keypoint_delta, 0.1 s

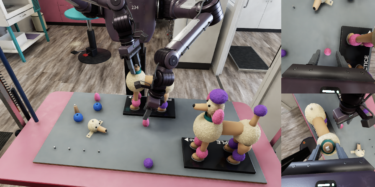R -23 447 728, 24 96 -12, -42 0 -91, 49. L 25 604 596, -31 95 3, 9 0 100, 51. Base. Camera 703, 0 63 77, 100 0 0

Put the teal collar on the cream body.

R500500500504499509496499491 L500500500 B500500500
